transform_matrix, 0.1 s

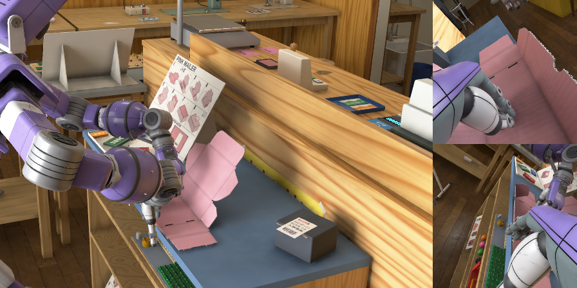R 344 -301 883, 2 7 -100, 21 98 7, 96, tips 15 -12 123, 21 106 124, 4 106 125, -12 107 121. L 484 -49 831, -3 0 -100, -5 100 0, 0, tips 15 -41 124, 21 -51 125, 5 -49 125, -13 -51 121. Base. Camera -124 -1613 1670, 41 83 -37, 90 -43 3
right matrix: -0.977 0.210 0.018 0.344 0.211 0.975 0.068 -0.301 -0.003 0.070 -0.998 0.883; gripper: 0.096; thumb: 0.015 -0.012 0.123; index: 0.021 0.106 0.124; middle: 0.004 0.106 0.125; ring: -0.012 0.107 0.121
left matrix: -0.998 -0.049 -0.029 0.484 -0.049 0.999 0.003 -0.049 0.029 0.004 -1.000 0.831; gripper: 0.000; thumb: 0.015 -0.041 0.124; index: 0.021 -0.051 0.125; middle: 0.005 -0.049 0.125; ring: -0.013 -0.051 0.121
base: 0.000 0.000 0.000

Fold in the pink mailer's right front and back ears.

left matrix: -0.998 -0.049 -0.029 0.483 -0.049 0.999 0.003 -0.049 0.029 0.004 -1.000 0.828; thumb: 0.015 -0.043 0.123; index: 0.021 -0.048 0.125; middle: 0.004 -0.049 0.125
